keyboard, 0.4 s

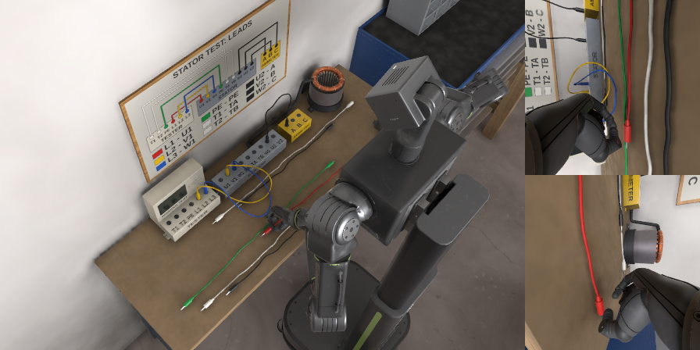R 462 1511 1144, 41 73 55, -80 0 60, 11, tips 15 23 90, 14 56 91, 6 37 62, -9 34 55, -18 33 50. L 29 1506 741, -64 72 -25, 37 0 -93, 0, tips 14 -34 90, 17 -43 91, 6 -36 57, -8 -34 51, -18 -34 46. Base. Camera 2383, 0 85 53, 100 -1 0

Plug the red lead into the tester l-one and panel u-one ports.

R> r1 L> a3 f3 s2 thumb -1 2 1 index -1 -1 0
